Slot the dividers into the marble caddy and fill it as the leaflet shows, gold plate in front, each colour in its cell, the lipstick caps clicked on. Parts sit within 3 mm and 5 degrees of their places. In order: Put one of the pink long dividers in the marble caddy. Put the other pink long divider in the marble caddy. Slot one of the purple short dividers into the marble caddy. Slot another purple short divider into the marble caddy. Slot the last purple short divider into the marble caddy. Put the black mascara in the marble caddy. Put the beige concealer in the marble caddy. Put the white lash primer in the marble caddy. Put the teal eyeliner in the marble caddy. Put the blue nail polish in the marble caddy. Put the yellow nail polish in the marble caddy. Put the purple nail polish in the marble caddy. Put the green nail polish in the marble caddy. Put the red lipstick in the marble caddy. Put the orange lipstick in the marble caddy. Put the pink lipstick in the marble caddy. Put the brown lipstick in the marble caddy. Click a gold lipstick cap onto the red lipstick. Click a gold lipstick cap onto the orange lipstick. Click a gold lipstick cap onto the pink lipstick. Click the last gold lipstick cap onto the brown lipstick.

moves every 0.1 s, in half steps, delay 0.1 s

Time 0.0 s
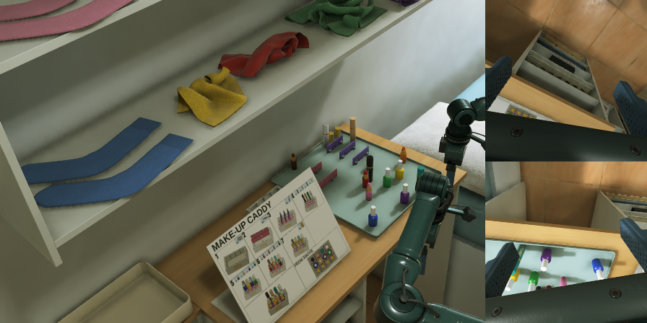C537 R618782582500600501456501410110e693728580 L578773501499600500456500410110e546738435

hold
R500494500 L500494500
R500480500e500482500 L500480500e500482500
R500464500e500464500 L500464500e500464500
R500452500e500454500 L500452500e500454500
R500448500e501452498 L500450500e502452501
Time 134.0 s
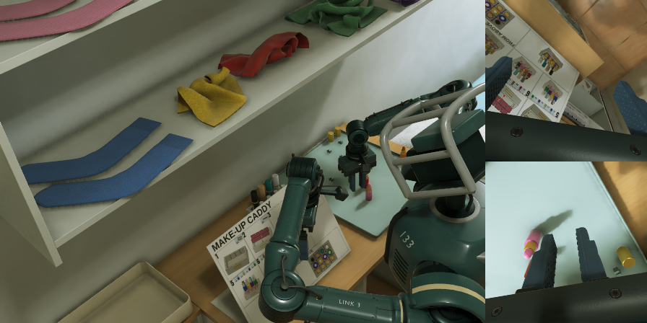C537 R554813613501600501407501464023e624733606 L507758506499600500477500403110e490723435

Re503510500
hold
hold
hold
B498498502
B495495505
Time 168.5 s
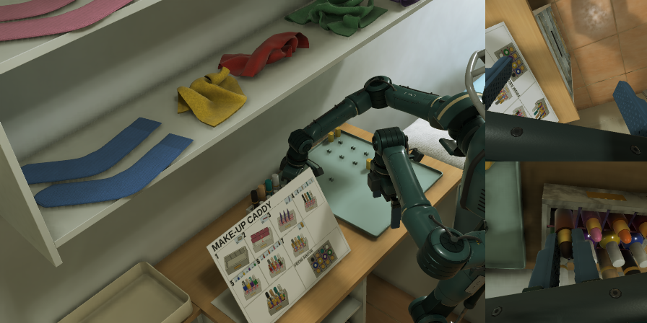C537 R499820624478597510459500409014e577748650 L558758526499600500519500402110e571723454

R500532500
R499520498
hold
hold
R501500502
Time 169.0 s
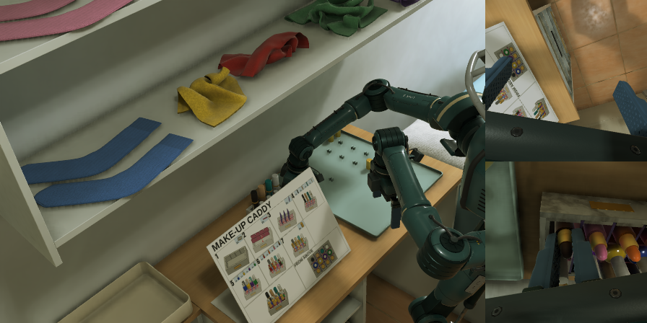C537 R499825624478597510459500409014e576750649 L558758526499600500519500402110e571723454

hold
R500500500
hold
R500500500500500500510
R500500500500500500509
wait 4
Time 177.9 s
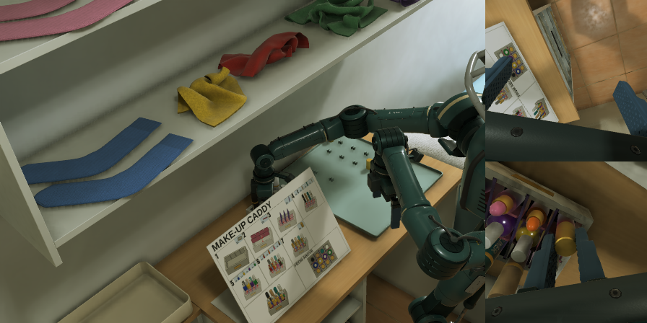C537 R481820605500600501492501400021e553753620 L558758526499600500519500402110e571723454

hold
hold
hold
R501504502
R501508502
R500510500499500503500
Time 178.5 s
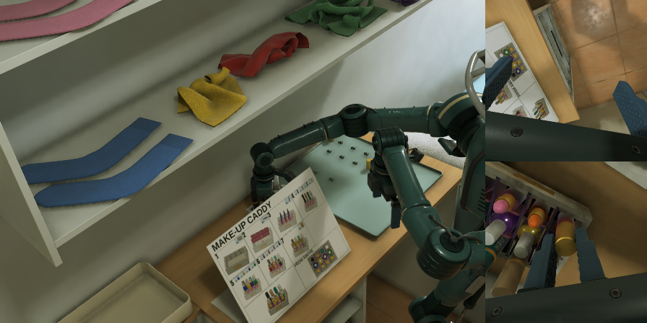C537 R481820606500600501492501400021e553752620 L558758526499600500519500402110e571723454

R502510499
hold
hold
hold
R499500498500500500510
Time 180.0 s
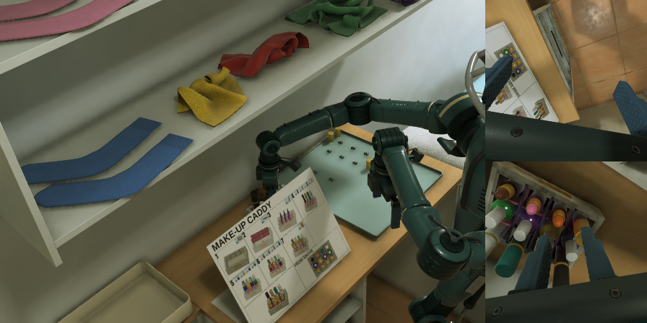C537 R491812616498600501492501400040e561747635 L558758526499600500519500402110e571723454

R579504578
R581510577499496498500
R582512574
R584510571500498500500
R588508569502498499500
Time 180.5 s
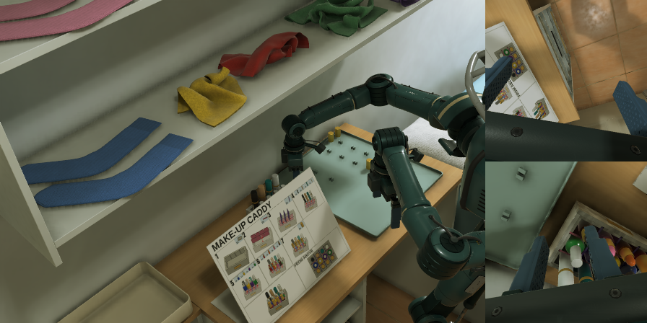C537 R513814635498600501495501400040e582746654 L558758526499600500519500402110e571723454

R589508566501496497500
R590510564
R591510561499498498500
R594510557500498500500
R596510554500498500500
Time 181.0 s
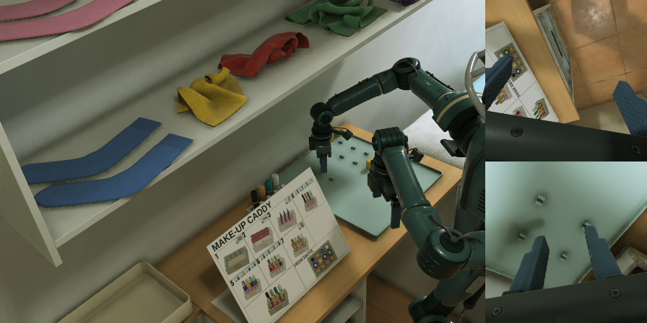C537 R535816650499600501497501400040e606739664 L558758526499600500519500402110e571723454

R597510551499498498500
R600510548499496498500e592472507
R601510545
R598514542500498500500
R595522541
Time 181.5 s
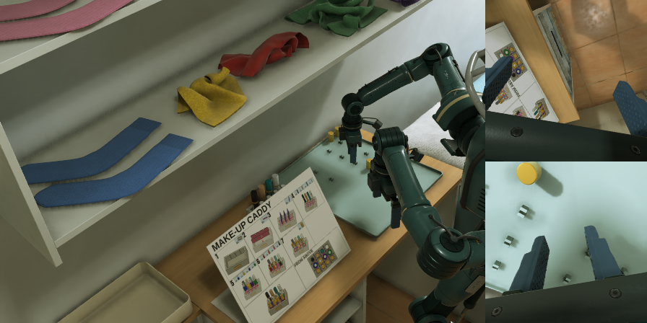C537 R562819663499600501500501400040e630731665 L558758526499600500519500402110e571723454

R575528531
R547530520
R522524509
hold
hold
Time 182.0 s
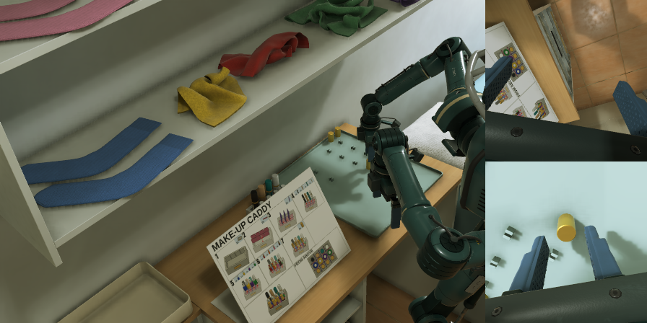C537 R574825668499600501500501400040e636728664 L558758526499600500519500402110e571723454

R500500500
hold
R498510501
R496526500
R497536499499498498500
R499534498
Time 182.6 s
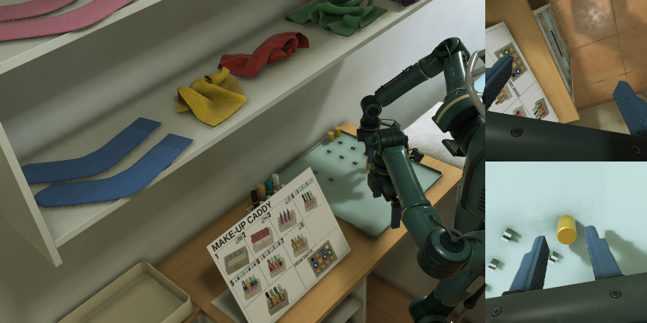C537 R573829668500600501500501400040e633729665 L558758526499600500519500402110e571723454

R500524500500500500500
hold
hold
hold
R499500498500500500460
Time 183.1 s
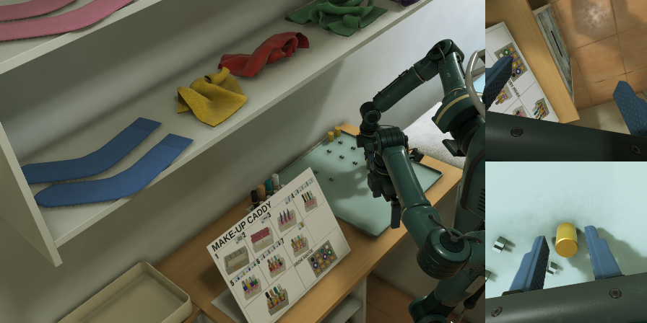C537 R573833668500600500501500400040e631730665 L558758526499600500519500402110e571723454

hold
hold
hold
hold
hold
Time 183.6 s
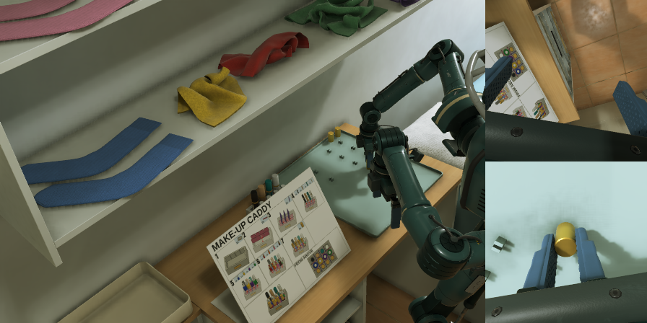C537 R573833667500600500501500400021e631730665 L558758526499600500519500402110e571723454

R497490499
R494472496
R478456486e513500498
R452450469e492510502
R432454455
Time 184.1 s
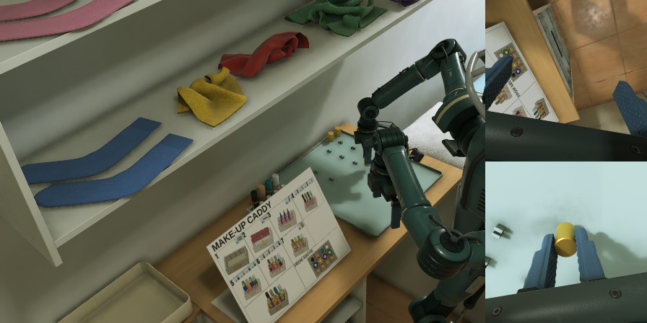C537 R568825664500600500501500400021e632730665 L558758526499600500519500402110e571723454

R420464447
R415474443
R413480442
R411482443
R411484443
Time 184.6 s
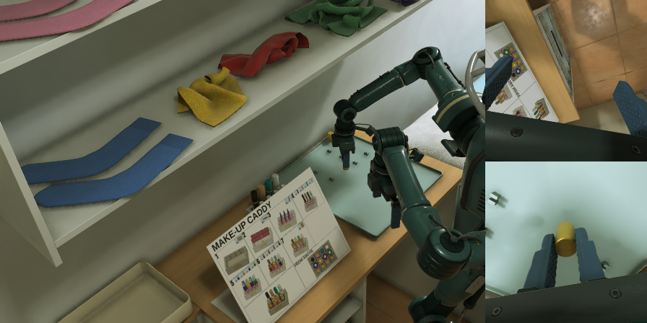C537 R545817649500600500500500400021e614737665 L558758526499600500519500402110e571723454

R413484442
R413482442
R413482442
R413484442e413514466
R413484442
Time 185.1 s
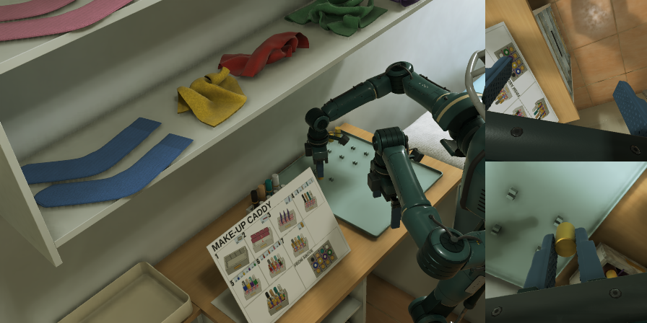C537 R522813634500600500500500400021e590743659 L558758526499600500519500402110e571723454

R411482443
R413486442
R413486442
R413490444
R416496445
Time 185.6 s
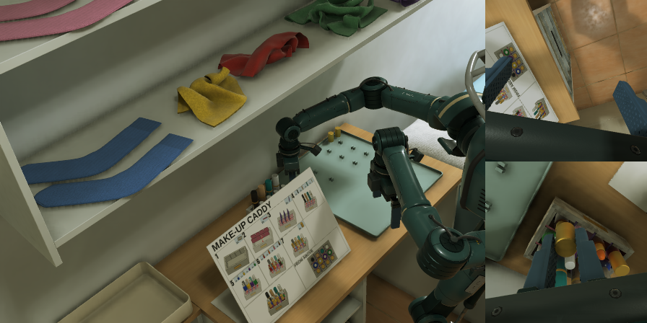C537 R498809619500600500500500400021e568746643 L558758526499600500519500402110e571723454

R432508455
R456518472
R479518488
R491510495
hold
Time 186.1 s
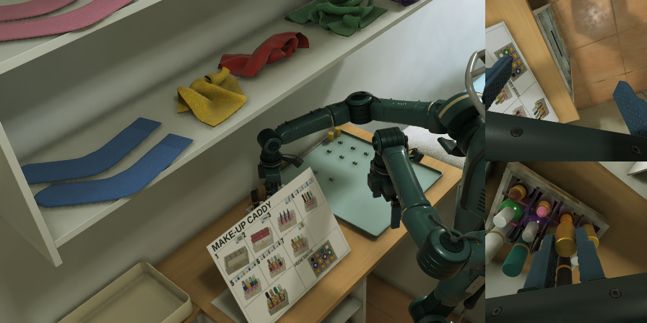C537 R487812612500600501500501400021e559749631 L558758526499600500519500402110e571723454

hold
hold
hold
R503500501
hold
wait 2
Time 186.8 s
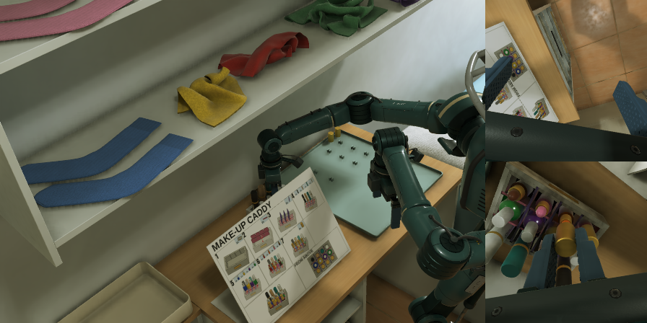C537 R487812612500600501500501400021e559749632 L558758526499600500519500402110e571723454

R500510500
R500520500
R500526500
R498524501
R500522500
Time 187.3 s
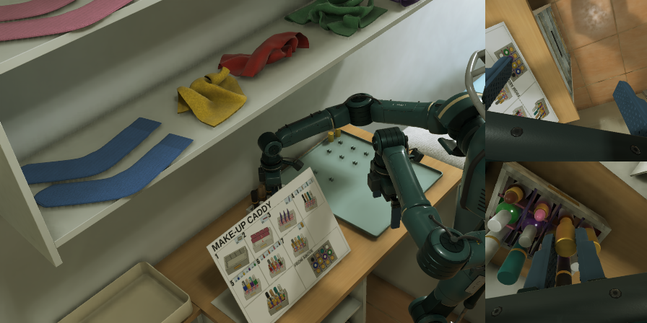C537 R487816612500600501501501400021e559751631 L558758526499600500519500402110e571723454

R500518500
R500512500
hold
hold
hold
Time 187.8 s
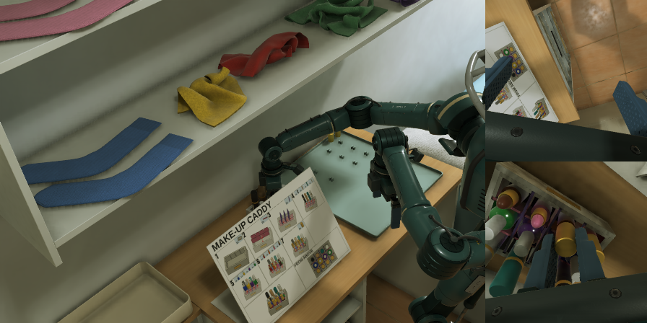C537 R487819612500600501500501400021e559752630 L558758526499600500519500402110e571723454

R500506500
R500514500e499496498
R500518500e498500496
R498516501
R500520500
R500526500
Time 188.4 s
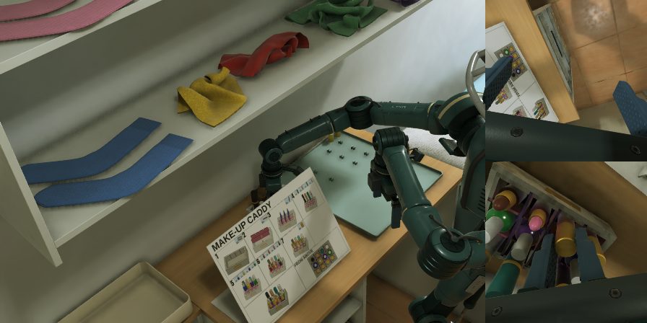C537 R487821612499600501500501400021e558752630 L558757526499600500519500402110e571723454

R503528501
R503524501
R503516501
R503508501
R503502501
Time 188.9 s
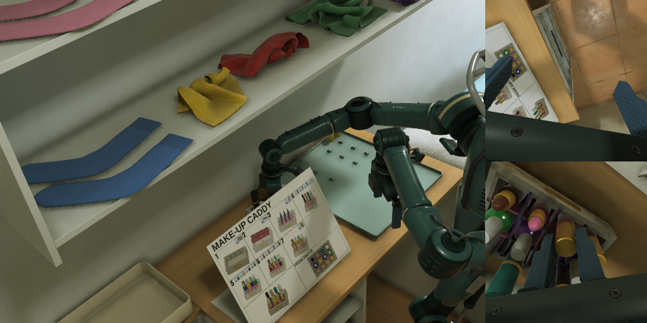C537 R487821612499600501500501400021e559752630 L558758526499600500519500402110e571723454

R502496499
R500490500
R500486500
R500490500
hold
